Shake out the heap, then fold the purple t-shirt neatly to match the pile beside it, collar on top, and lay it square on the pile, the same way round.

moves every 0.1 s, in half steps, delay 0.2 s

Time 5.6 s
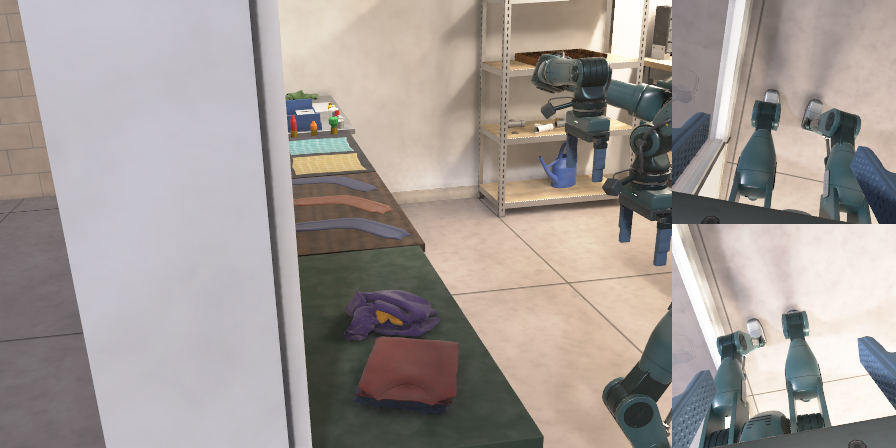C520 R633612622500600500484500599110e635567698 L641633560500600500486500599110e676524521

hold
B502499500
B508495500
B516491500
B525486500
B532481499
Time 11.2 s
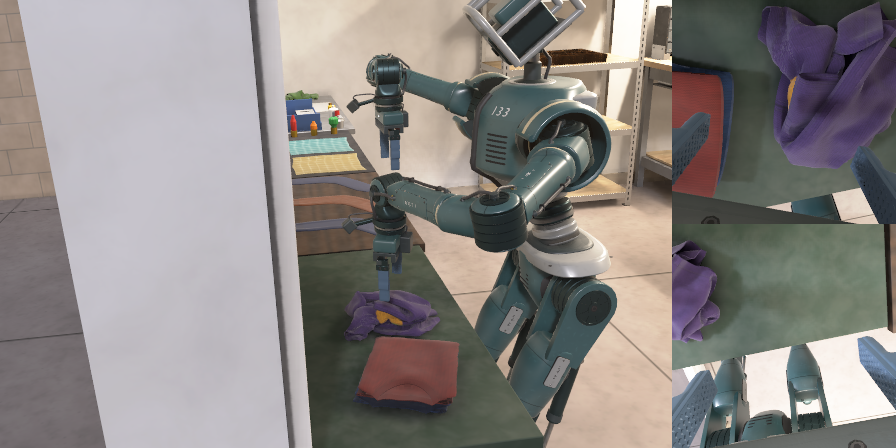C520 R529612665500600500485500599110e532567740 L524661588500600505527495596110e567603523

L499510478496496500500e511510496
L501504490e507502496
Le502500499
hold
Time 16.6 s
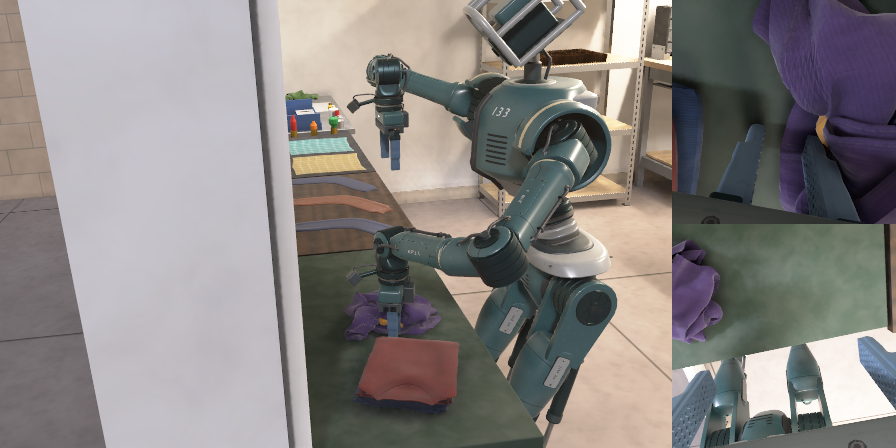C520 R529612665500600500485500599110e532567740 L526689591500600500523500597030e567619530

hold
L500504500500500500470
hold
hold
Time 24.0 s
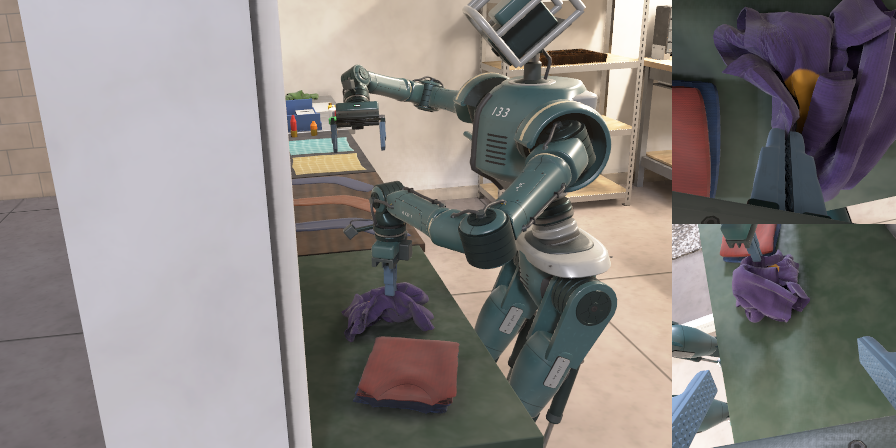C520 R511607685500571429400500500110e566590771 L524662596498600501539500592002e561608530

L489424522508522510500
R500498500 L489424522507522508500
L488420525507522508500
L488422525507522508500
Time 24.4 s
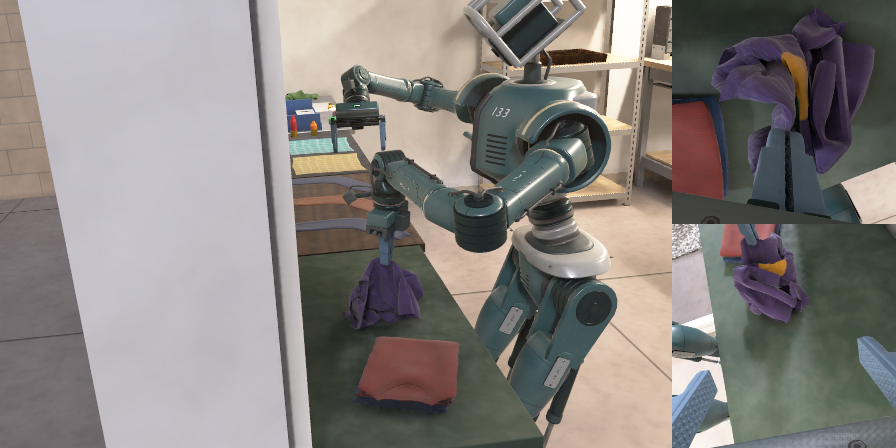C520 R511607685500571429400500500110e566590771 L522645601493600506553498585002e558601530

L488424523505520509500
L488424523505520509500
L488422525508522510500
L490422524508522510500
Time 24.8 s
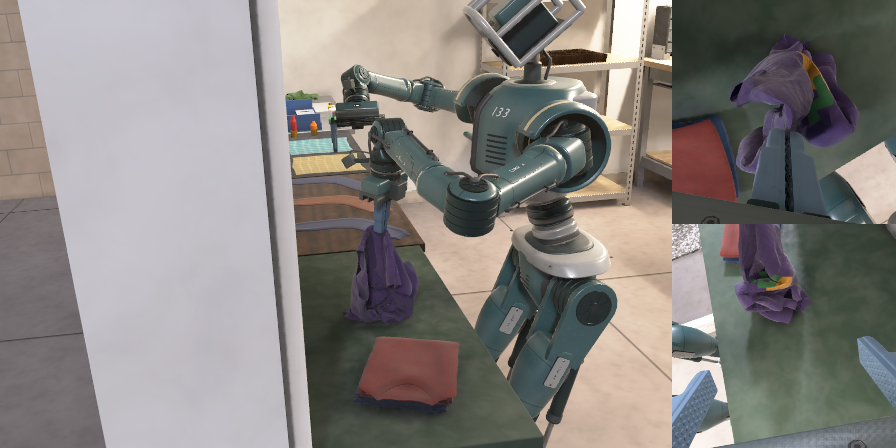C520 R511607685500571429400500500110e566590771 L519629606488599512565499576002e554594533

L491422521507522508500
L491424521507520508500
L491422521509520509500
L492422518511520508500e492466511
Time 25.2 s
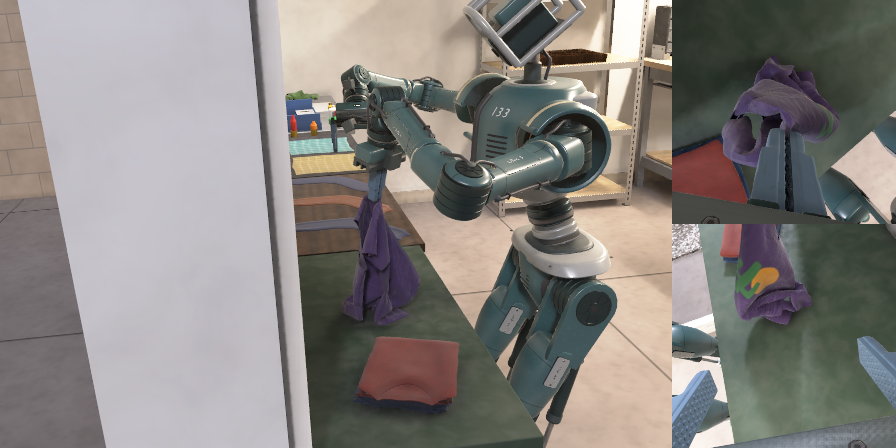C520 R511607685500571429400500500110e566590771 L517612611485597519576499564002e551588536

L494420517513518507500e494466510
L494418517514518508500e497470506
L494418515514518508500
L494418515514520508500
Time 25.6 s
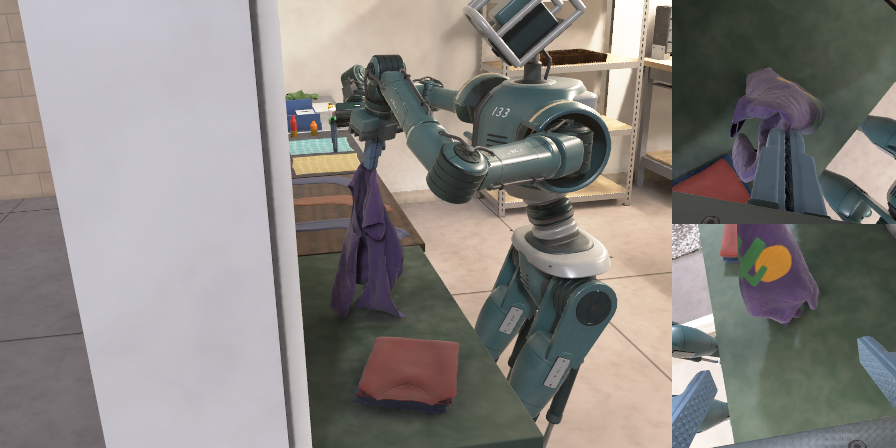C520 R511607685500571429400500500110e566590771 L515593615483593531585499552002e550581538

L494420515515520506500
L494420515515518506500
L496418514513518507500
L496418514513518507500
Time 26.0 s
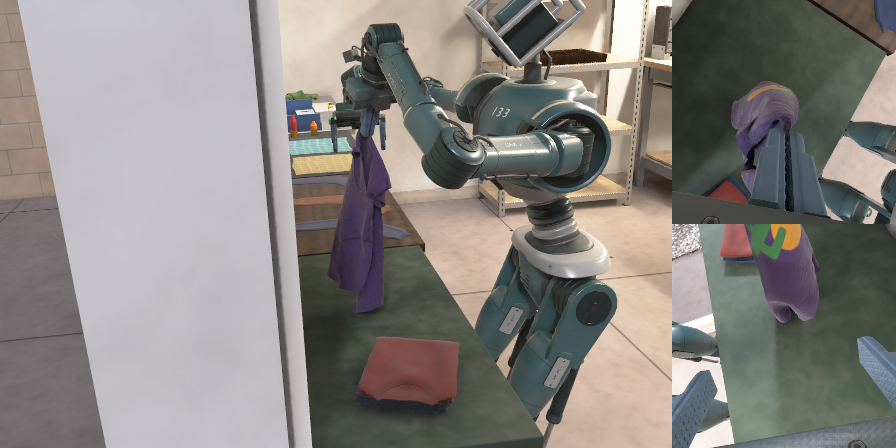C520 R511607685500571429400500500110e566590771 L514578618484589541591498541002e548576541

L497420515513518507500
L496422514513518507500
L495434512513516507500
L498454508509510504500
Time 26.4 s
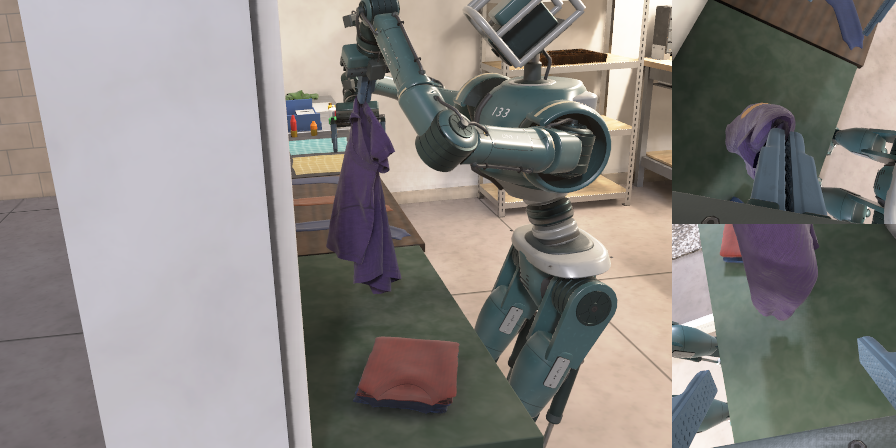C520 R511607685500571429400500500110e566590771 L514561621486584552596499528002e546569547

L497476504
L499492503501502502500
L500500500
hold
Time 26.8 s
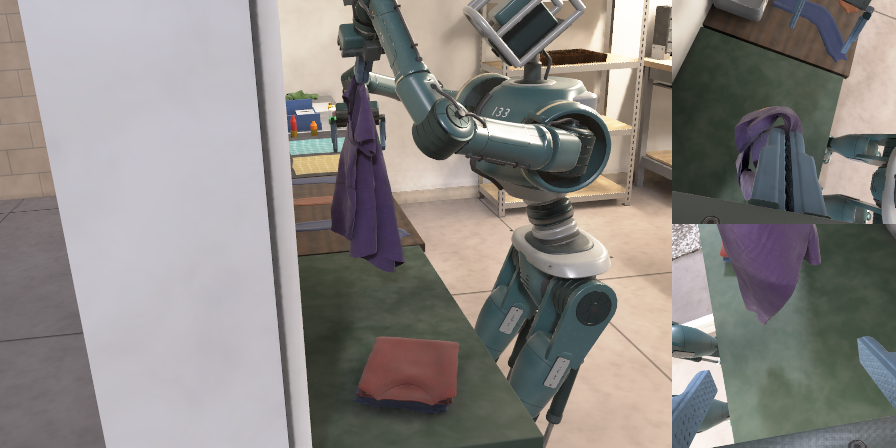C520 R511607685500571429400500500110e566590771 L513554622486582556597500523002e546566549

hold
hold
hold
hold
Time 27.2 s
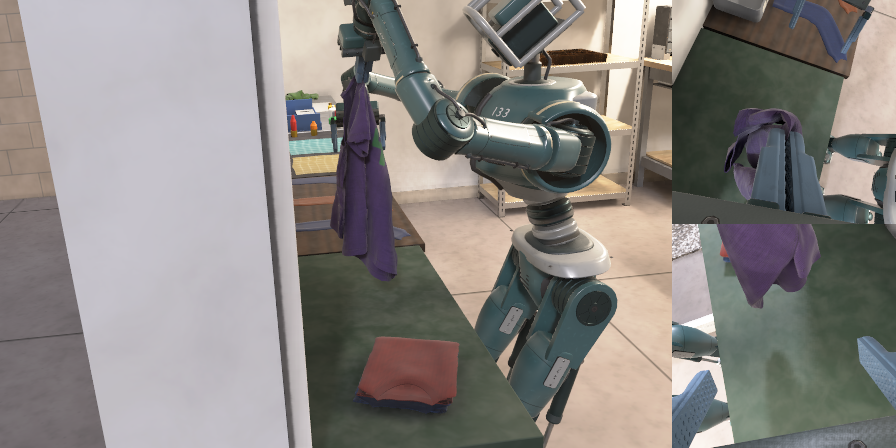C520 R511607685500571429400500500110e566590771 L513555622486582556597500523002e546566549

hold
hold
hold
hold
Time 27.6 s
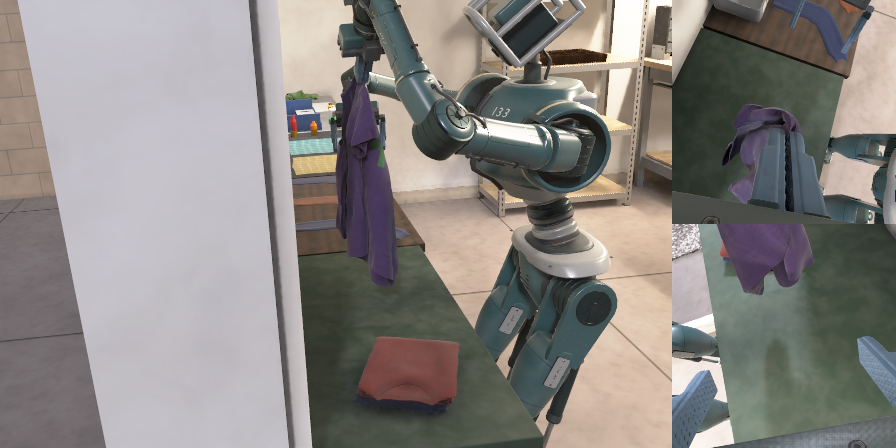C520 R511607685500571429400500500110e566590771 L513555622486582556597500523002e546566549

hold
hold
hold
hold
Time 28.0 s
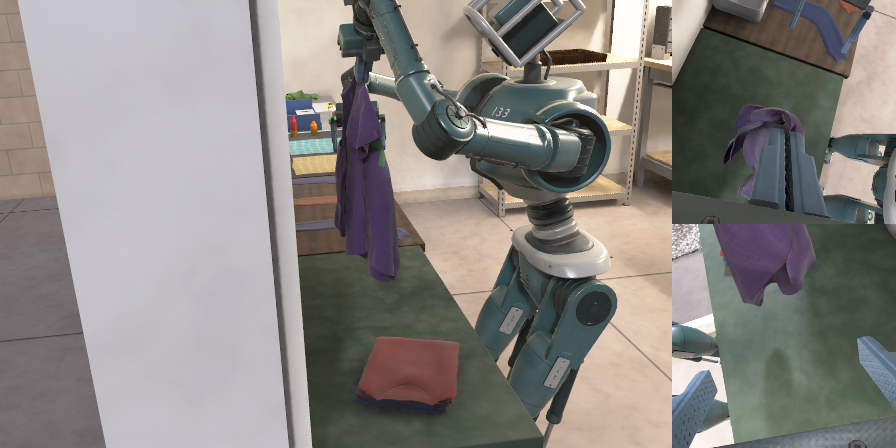C520 R511607685500571429400500500110e566590771 L513555622486582556597500523002e546566549

hold
hold
hold
hold
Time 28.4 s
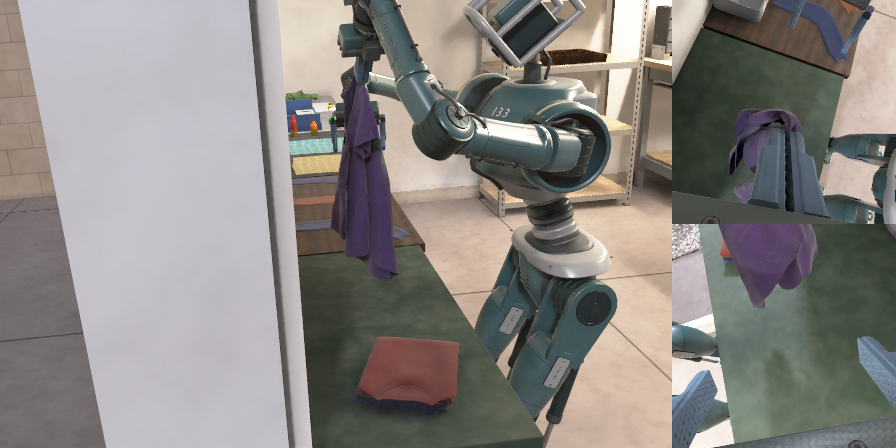C520 R511607685500571429400500500110e566590771 L513555622486582556597500523002e546566549

hold
hold
hold
hold
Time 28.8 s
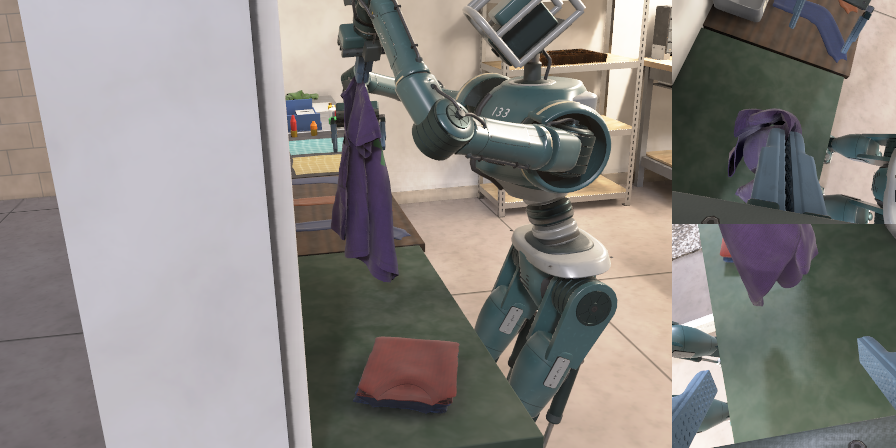C520 R511607685500571429400500500110e566590771 L513555622486582556597500523002e546566549

hold
hold
hold
hold
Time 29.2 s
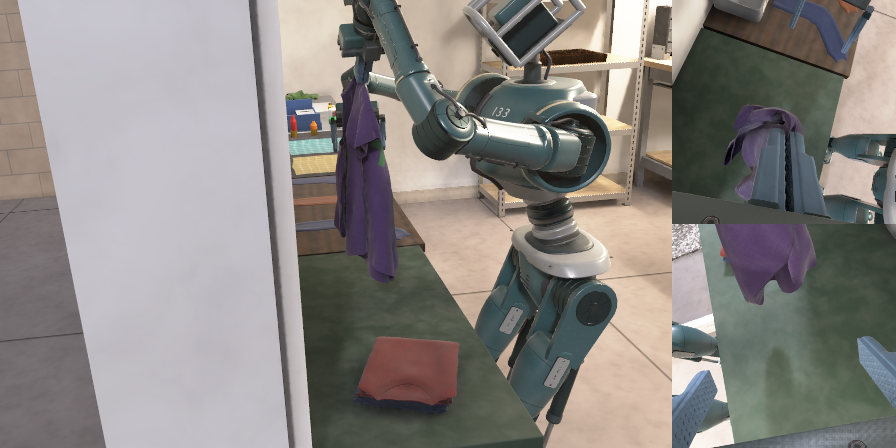C520 R511607685500571429400500500110e566590771 L513555622486582556597500523002e546566549

hold
hold
hold
hold
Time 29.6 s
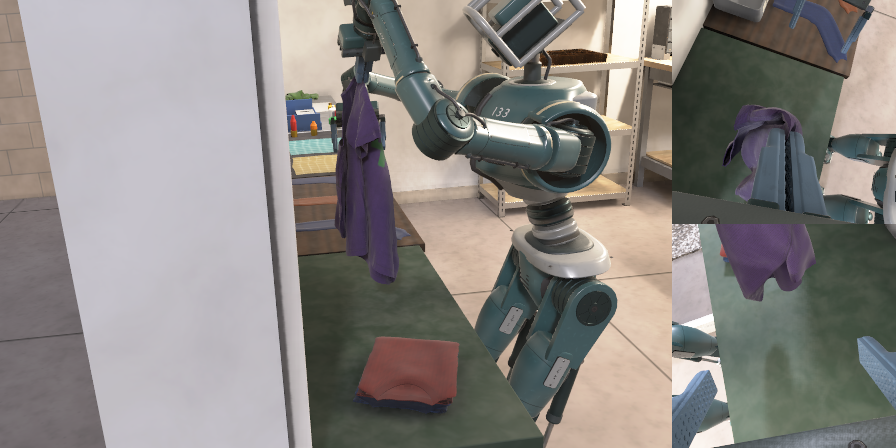C520 R511607685500571429400500500110e566590771 L513555622486582556597500523002e546566549

hold
hold
hold
hold
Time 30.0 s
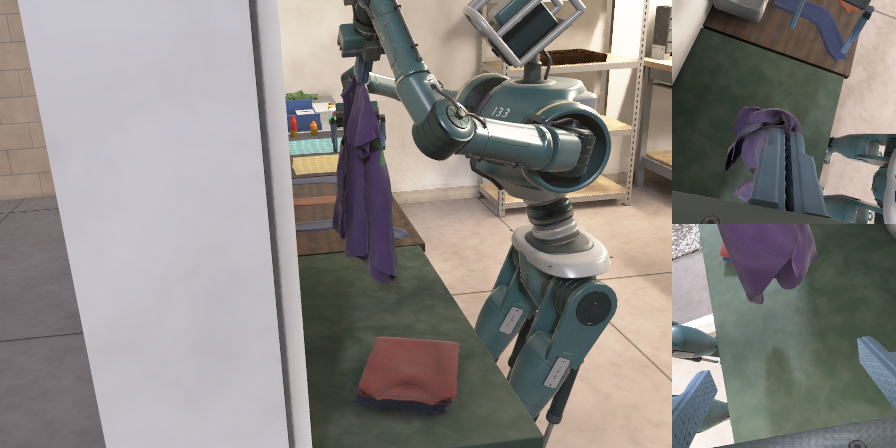C520 R511607685500571429400500500110e566590771 L513555622486582556597500523002e546566549

hold
hold
hold
hold
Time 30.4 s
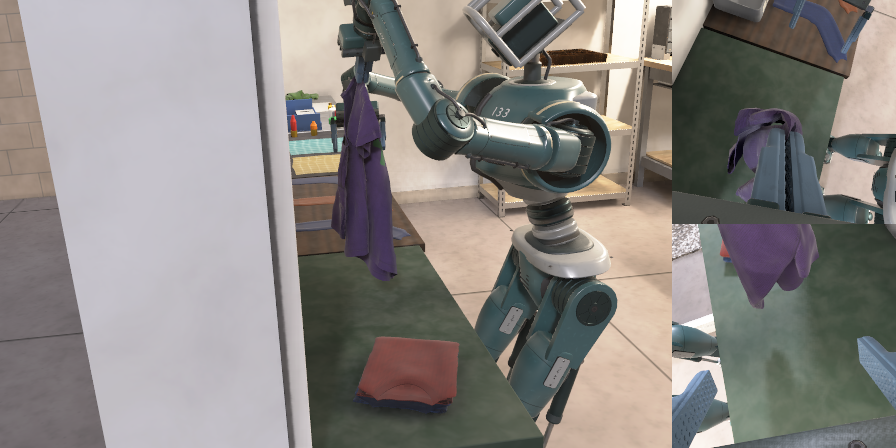C520 R511607685500571429400500500110e566590771 L513555622486582556597500523002e546566549

hold
hold
hold
hold
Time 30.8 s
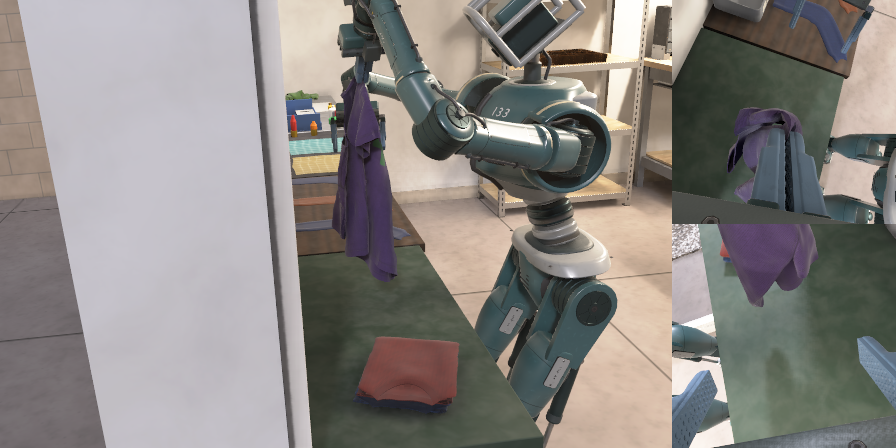C520 R511607685500571429400500500110e566590771 L513555622486582556597500523002e546566549

hold
hold
hold
hold
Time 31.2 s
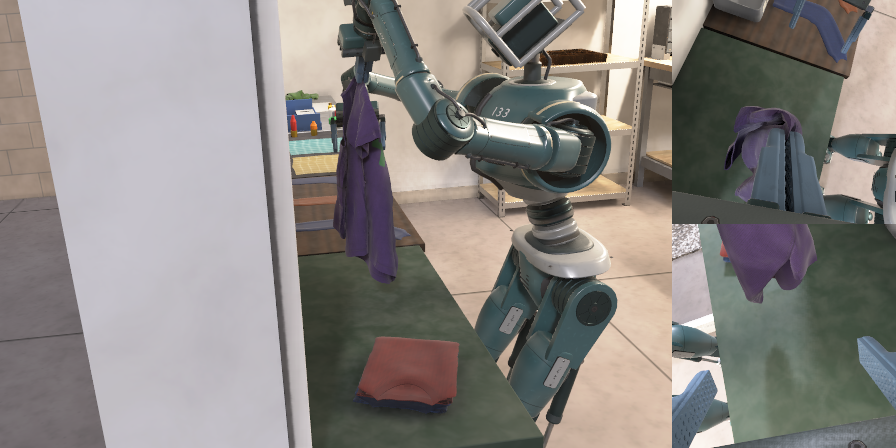C520 R511607685500571429400500500110e566590771 L513555622486582556597500523002e546566549

hold
hold
hold
L500502500499506503500e504492495
L502504499497514506500e506488494
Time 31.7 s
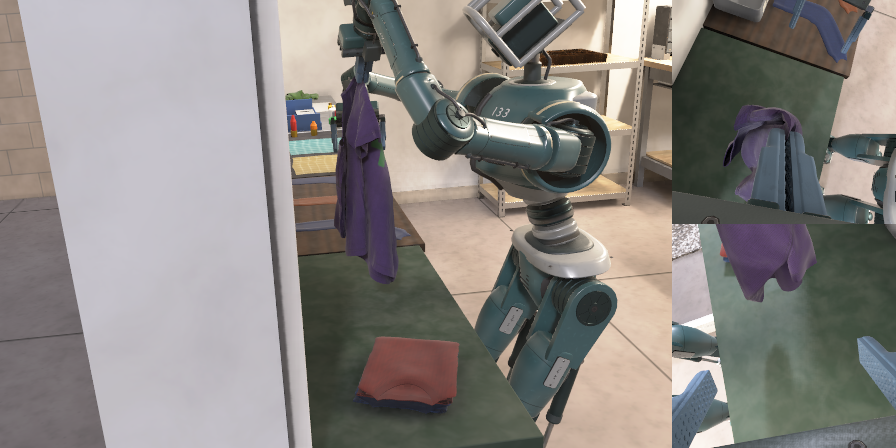C520 R511607685500571429400500500110e566590771 L513555622486582556597500523002e546566549

L503506496494522510500e508488493
L503508496492528511500
L501508497491530512500
L501508497490532515500e501492502
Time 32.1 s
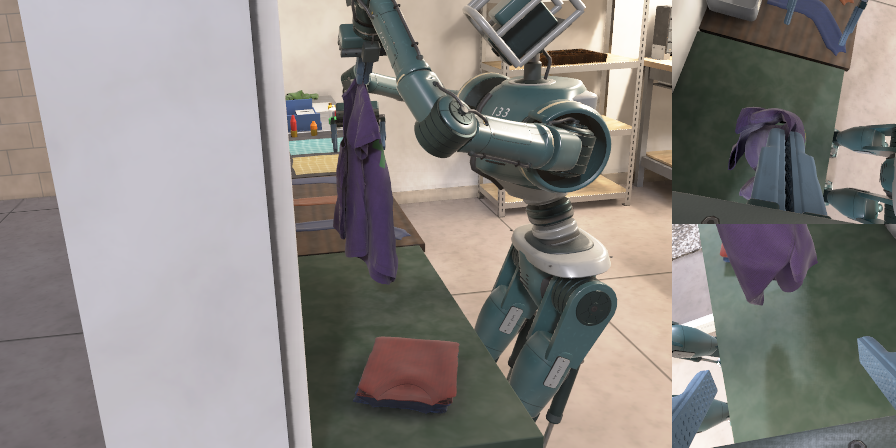C520 R511607685500571429400500500110e566590771 L513556621489583554599507509002e547565548

L503510496490532515500e507486496
L503508496490530515500e504488500
L502510495491530512500e504490500
L501508497491530512500e508486498
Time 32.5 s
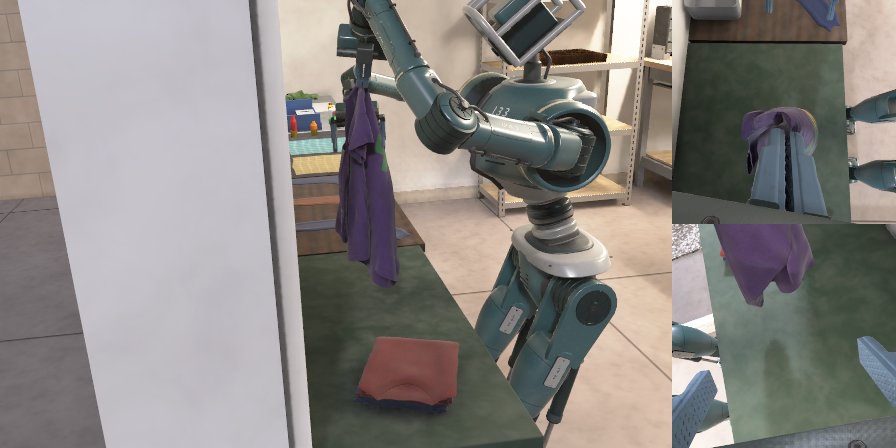C520 R511607685500571429400500500110e566590771 L514558620493586550598517486002e547563548

L500508496492530514500e506488499
L503508496490530515500e504490500
L503510496490530515500e504488500
L501510497492530514500e504490500
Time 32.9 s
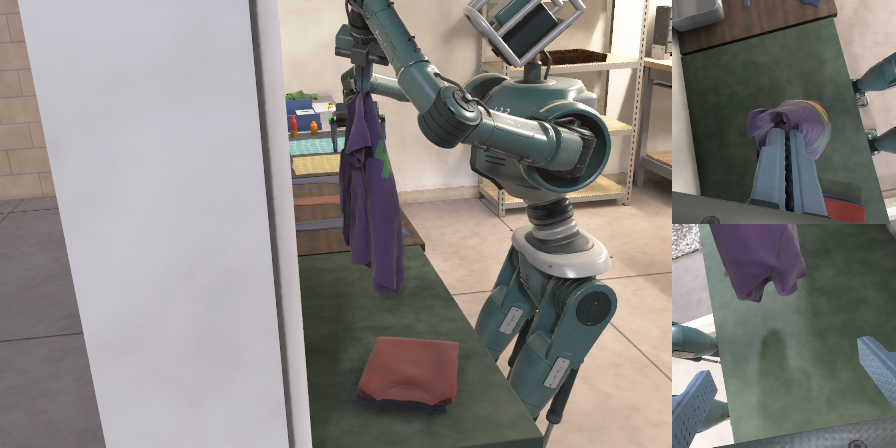C520 R511607685500571429400500500110e566590771 L514560620495589545590524463002e548560548

L500510496492530514500e504490500
L500508496491532512500e508488498
L502508495489530513500e504488503
L500508496490530515500e506488499
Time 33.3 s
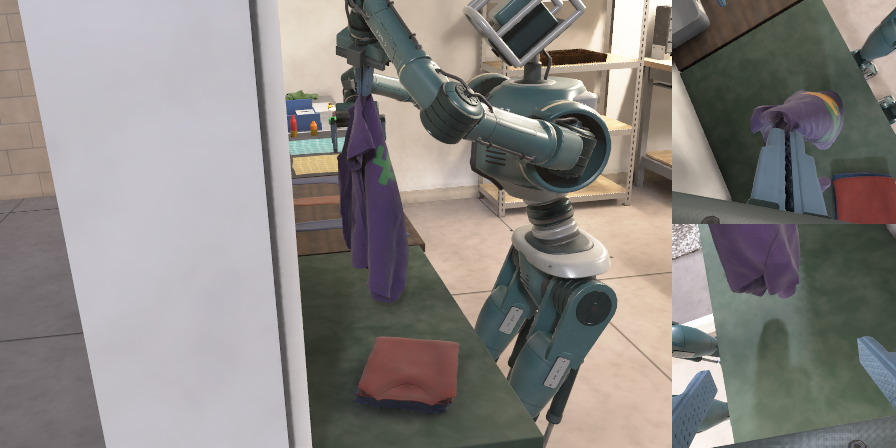C520 R511607685500571429400500500110e566590771 L514562619496592540576529442002e549558548

L501508497490532515500e508486498
L500508496492530514500e506490499
L500510496491530512500e501498502
L500510496491530512500e503494501
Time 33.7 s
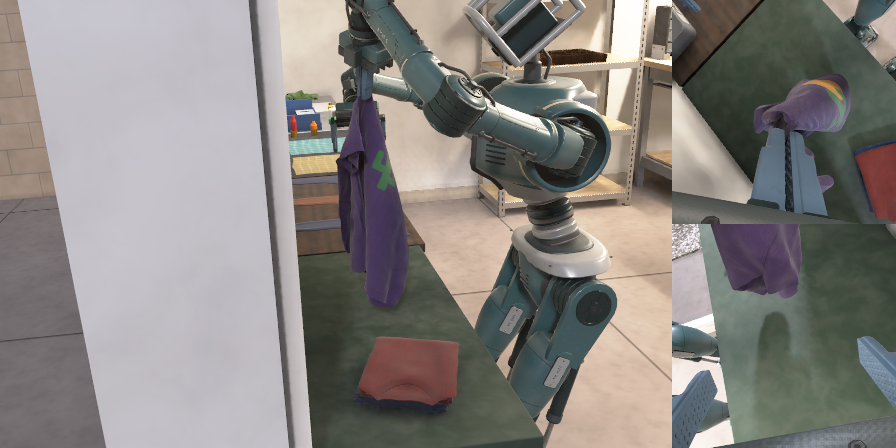C520 R511607685500571429400500500110e566590771 L514563618495594535561531427002e551556548

L501508497490532515500e508486498
L500508496490532515500e508490498
L500508496492530514500
L500508496491530512500
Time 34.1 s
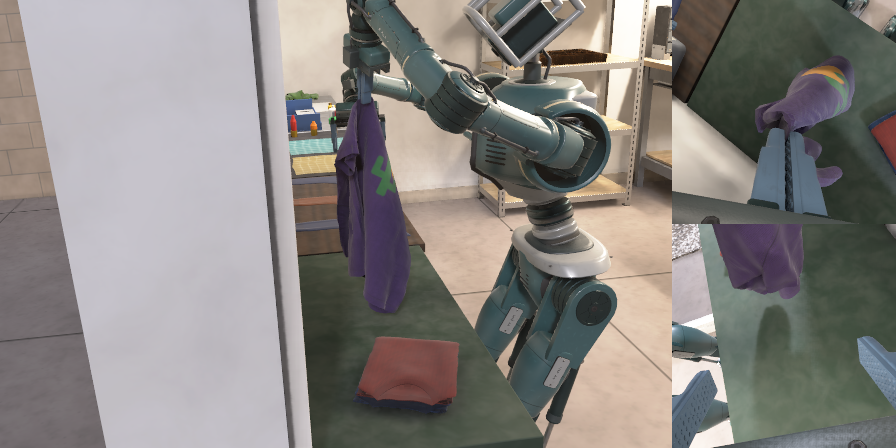C520 R511607685500571429400500500110e566590771 L514565617493595530540530413002e552554548

L498508496489530513500e504494498
L499508498492530514500e511486494
L501506497492524511500e511490494
L500504496495518507500
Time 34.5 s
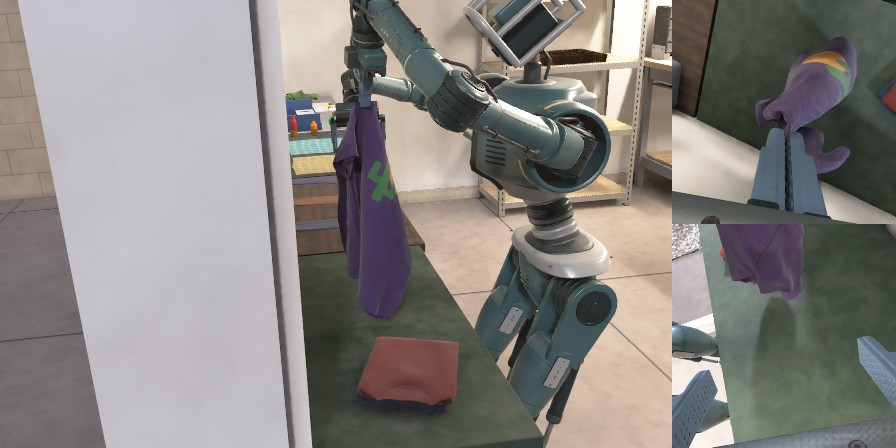C520 R511607685500571429400500500110e566590771 L514567616490596524517526405002e552553547

L499502498497510504500
hold
hold
hold
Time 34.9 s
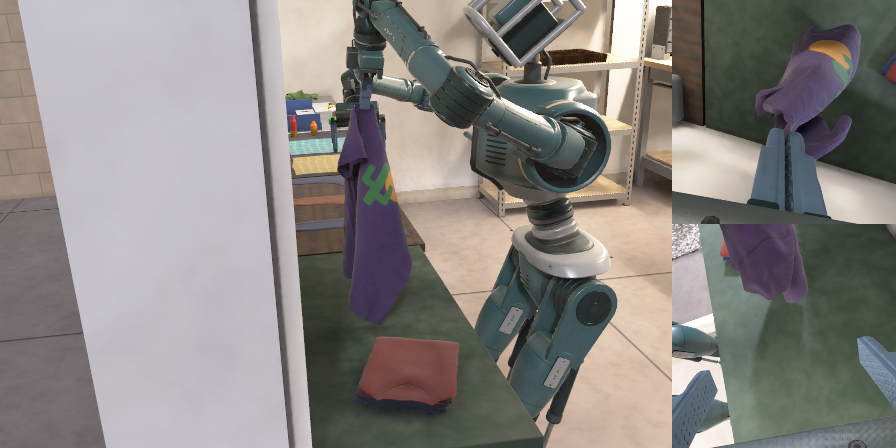C520 R511607685500571429400500500110e566590771 L514568616488597523504524403002e553553547

hold
hold
hold
hold
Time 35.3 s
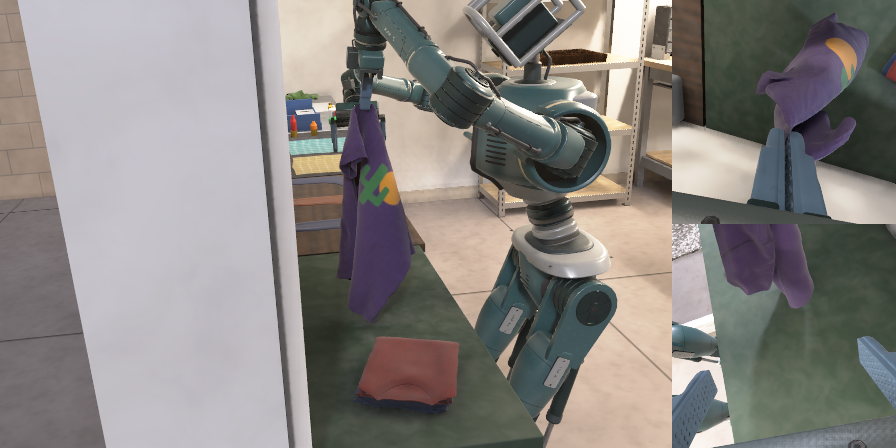C520 R511607685500571429400500500110e566590771 L514568616488597523505524403002e553553547

hold
hold
hold
hold
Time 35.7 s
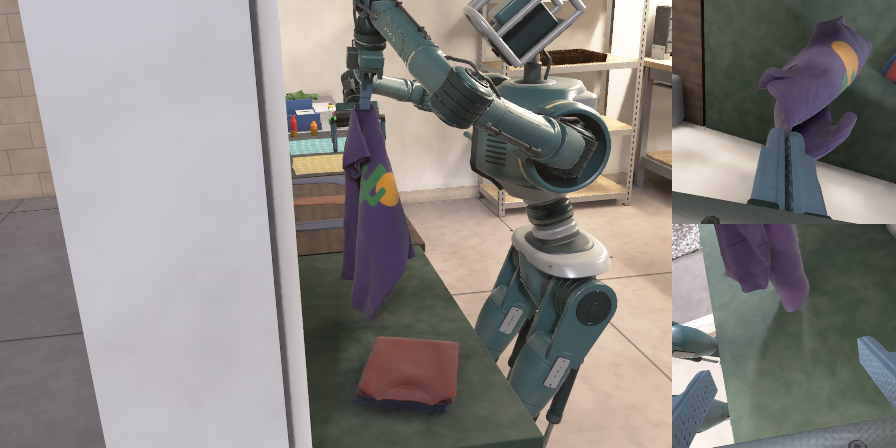C520 R511607685500571429400500500110e566590771 L514568616488597523505524403002e553553547

hold
hold
hold
hold
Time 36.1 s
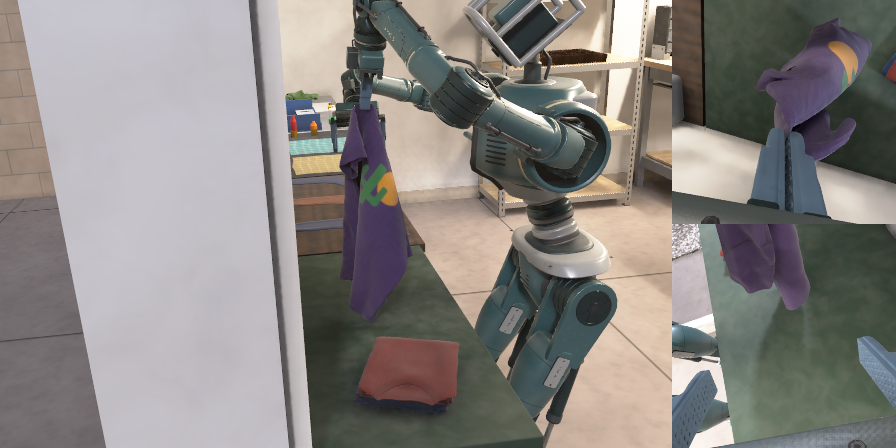C520 R511607685500571429400500500110e566590771 L514568616488597523505524403002e553553547

hold
hold
hold
hold
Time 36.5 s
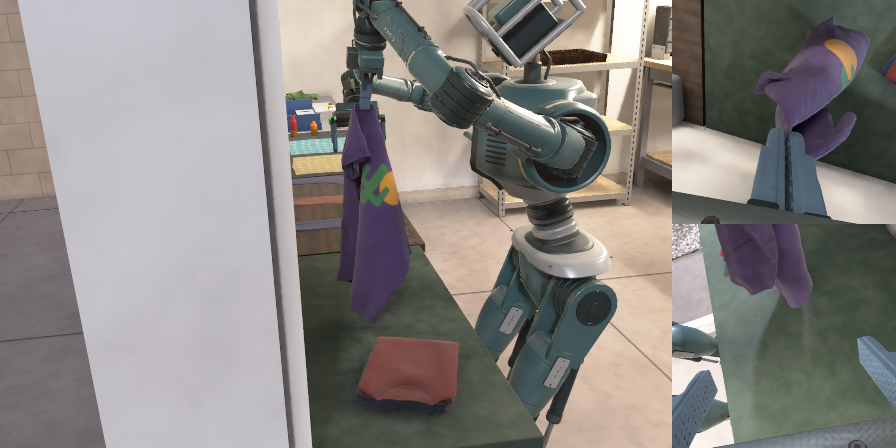C520 R511607685500571429400500500110e566590771 L514568616488597523505524403002e553553547

hold
hold
hold
hold
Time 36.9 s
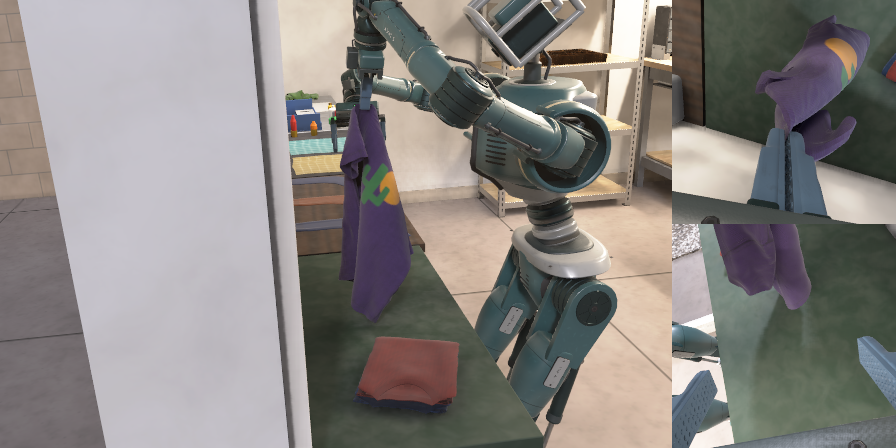C520 R511607685500571429400500500110e566590771 L514568616488597523505524403002e553553547

hold
hold
hold
hold
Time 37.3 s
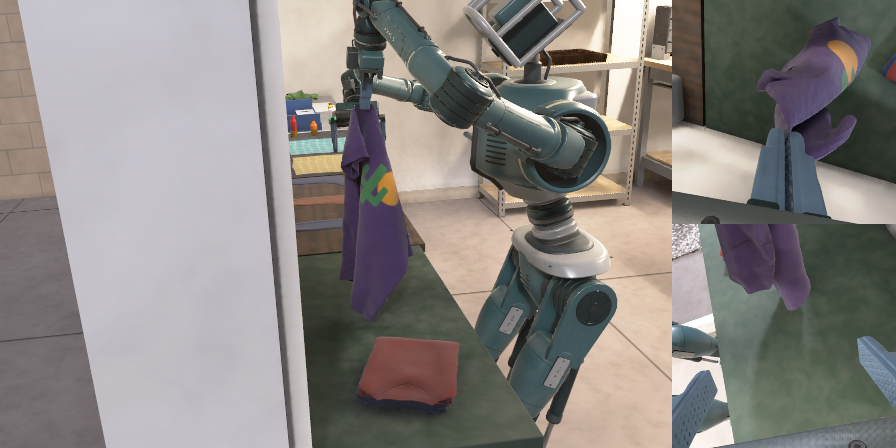C520 R511607685500571429400500500110e566590771 L514568616488597523505524403002e553553547

hold
hold
hold
hold
hold
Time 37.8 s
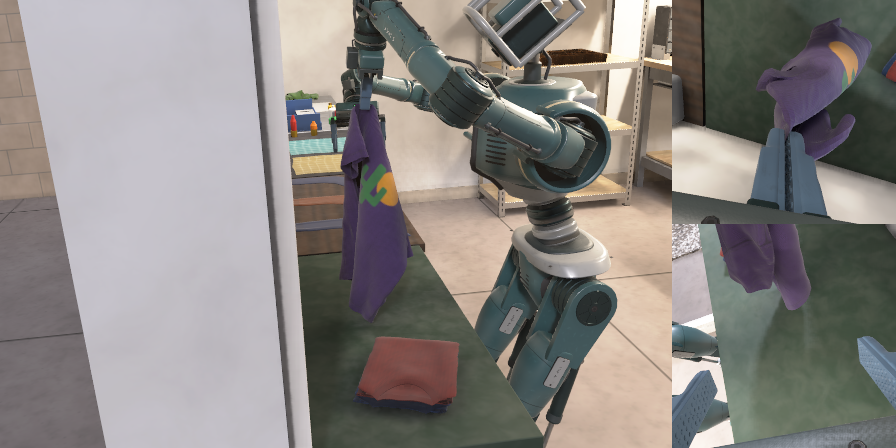C520 R511607685500571429400500500110e566590771 L514568616488597523505524403002e553553547

hold
hold
hold
hold
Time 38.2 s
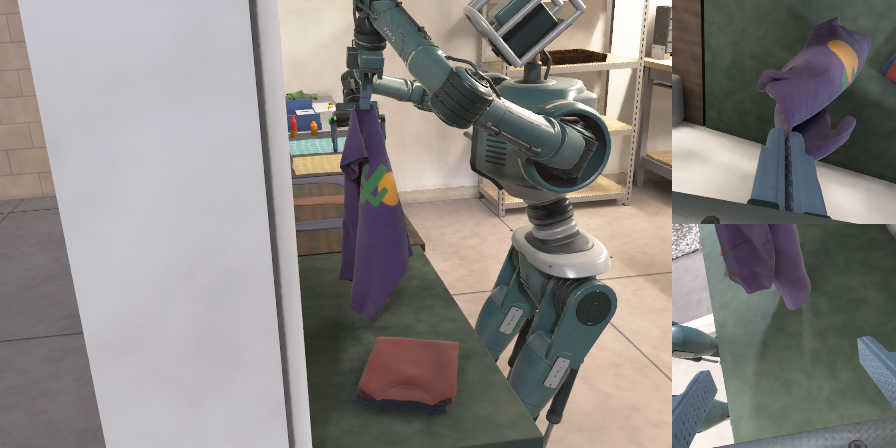C520 R511607685500571429400500500110e566590771 L514568616488597523505524403002e553553547

hold
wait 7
R501504493497496499460 L502500499498504501500
R500506484494492497460 L504500500499510503500
R501510472491488496460 L505500502497516504500
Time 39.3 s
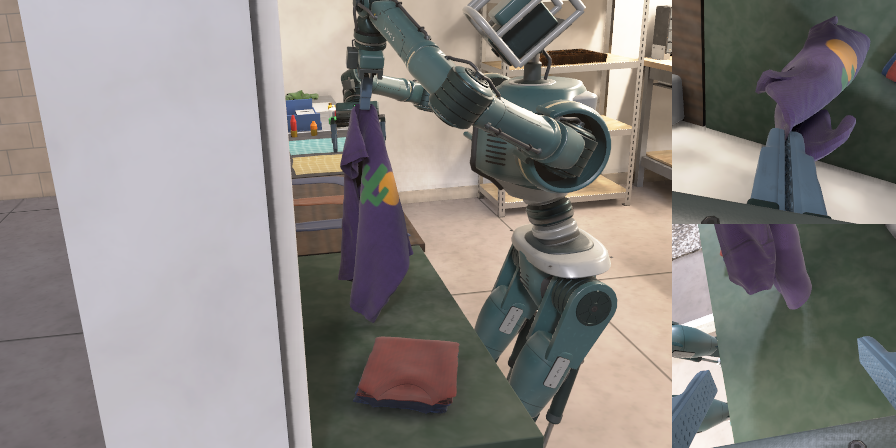C520 R511608685501570429400500499107e566590771 L514568616488597523504523403002e553553547

R501512465488484495460 L505500502497520504500
R502514462485482494461 L507500501498522505500
R500514463485482494500 L507500501498522505500
R502514462486482496500 L507500501498522505500
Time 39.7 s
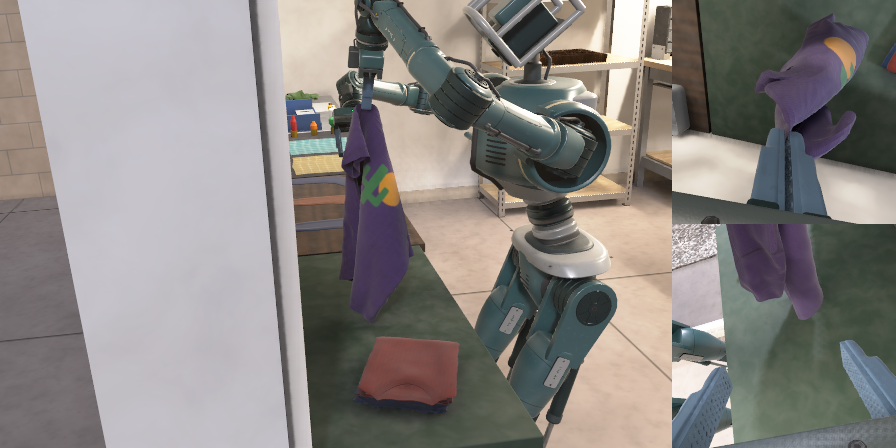C520 R511610679510565425401503489076e560593768 L515568616489597523492522403002e552554547

R502514462486482496500 L508500502497522504500
R502514462486482496500 L507498501497522504500
R501512465486484496500 L507498501497522504500
R501512465485484494500 L507500501498522505500e503500496
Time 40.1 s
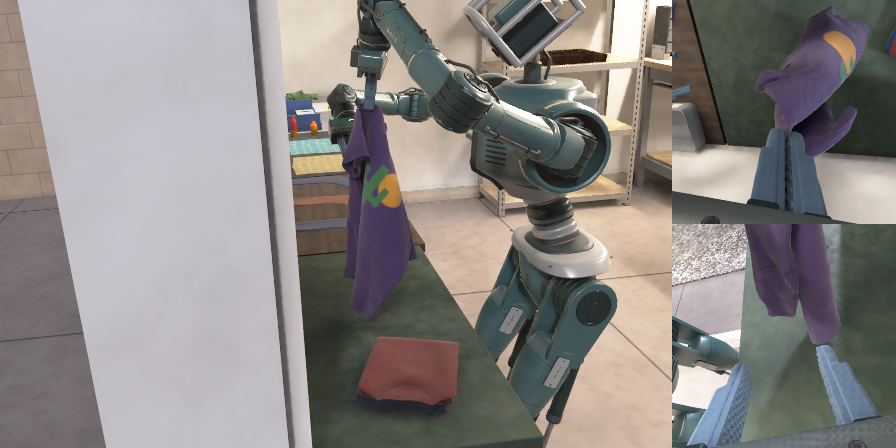C520 R512613670524556420404504474050e553598764 L517568616489597523474520406002e552555547

R501512465485482494500 L510502501498522505500
R503514464486482496500 L509500500498520505500
R502514462486482496500 L507500501497522504500
R500514463487482493500 L507500501497522504500
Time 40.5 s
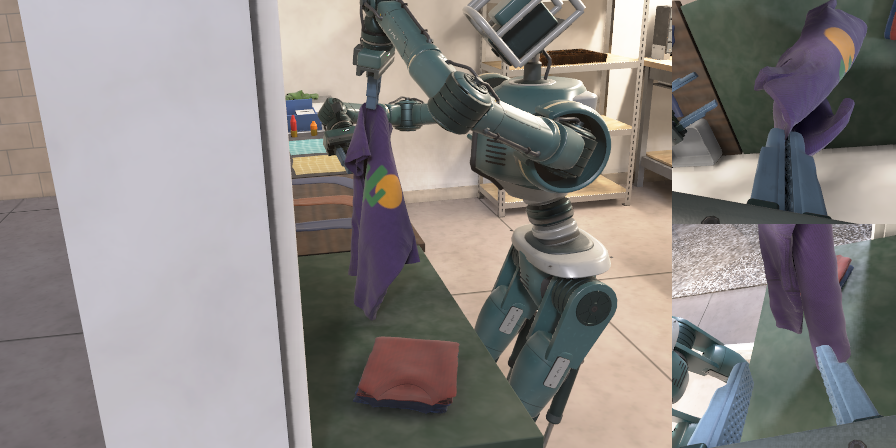C520 R512615663535547419407504463050e547604758 L519568616489597524461518410002e552555546

R501514465487484493500 L508500502497522504500
R501512465486484496500e473520464 L508498502498522505500
R502512467486482496500e473516463 L508498502498522505500
R501512465486482496500 L507500501498520505500
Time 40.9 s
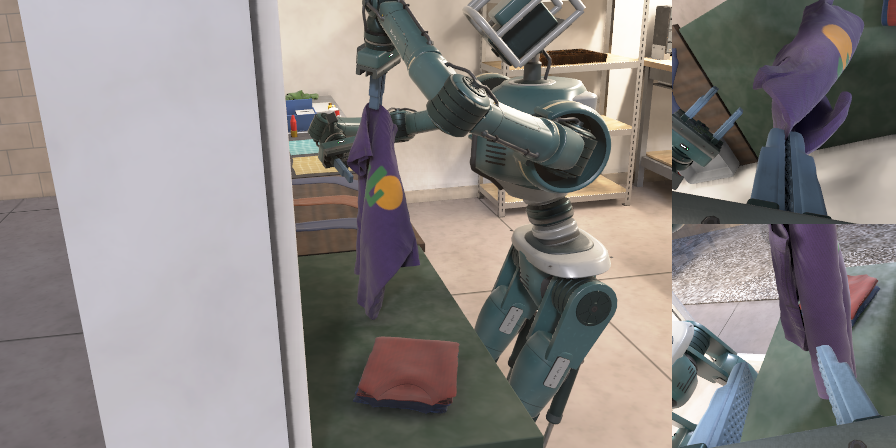C520 R512618655546537420413504451050e541610750 L520568616490597524446515417002e551556546

R500514468488484495500 L506502499497520504500
R501512472489486497500 L506500499499518503500
R501508481492490498500 L505500502499514503500
R500502491
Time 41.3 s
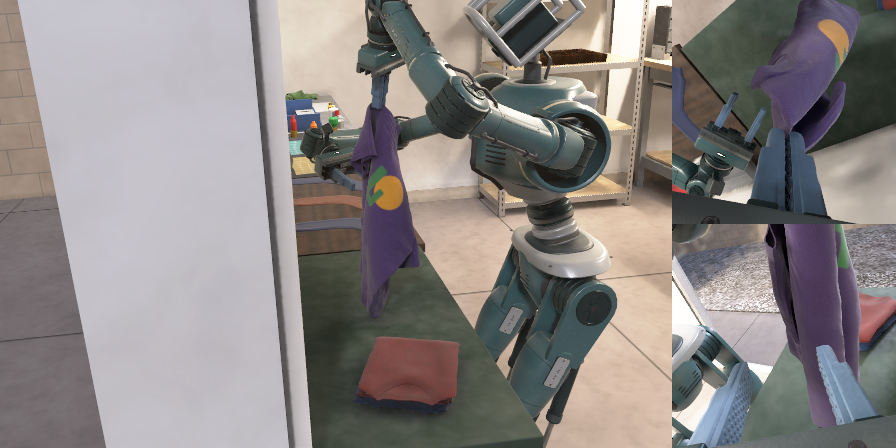C520 R513622648559528424421501439050e535614741 L522568617491597524433512427002e551557546

R501500497
R500500500500500500500
hold
hold
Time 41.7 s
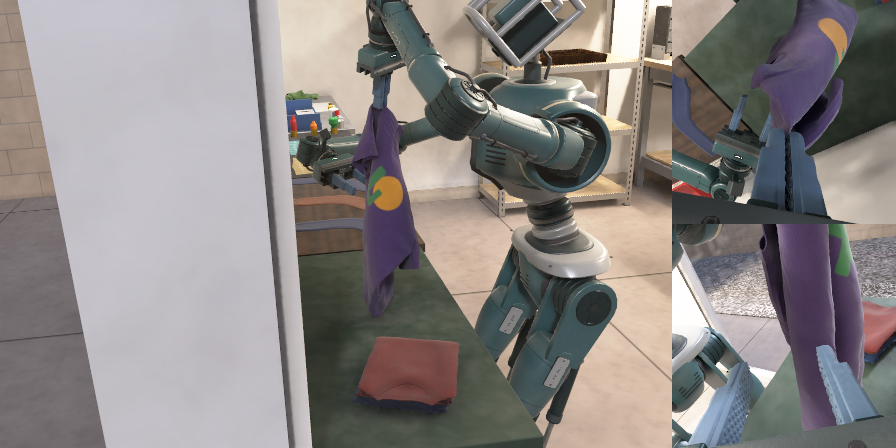C520 R513622646560526425422500437050e535615740 L522568617491597524431511429002e551557546

hold
hold
hold
hold
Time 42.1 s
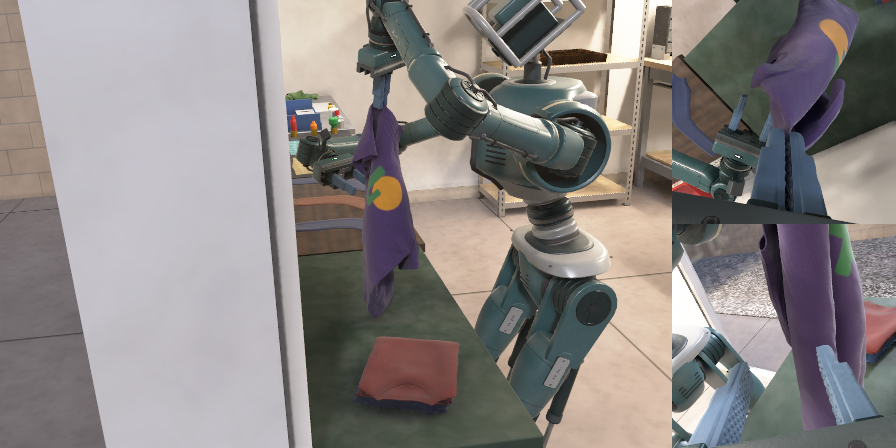C520 R513622646560526425422500437050e535615740 L522568617491597524431511429002e551557546

hold
hold
hold
hold
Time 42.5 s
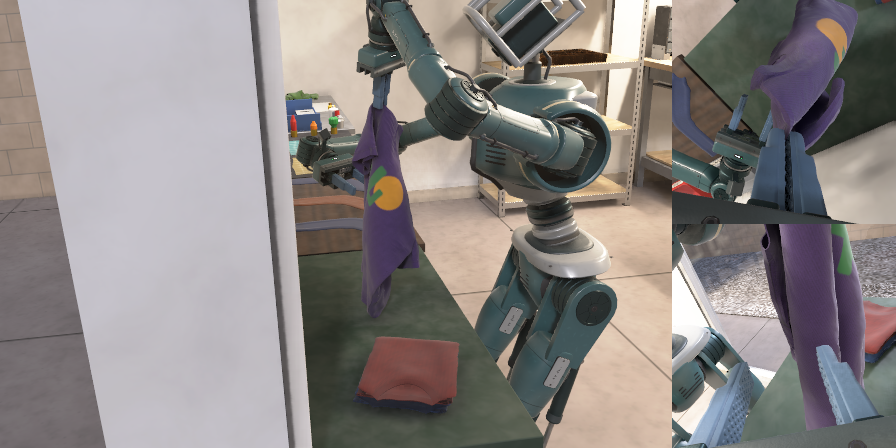C520 R513622646560526425422500437050e535615740 L522568617491597524431511429002e551557546

hold
hold
hold
hold
hold
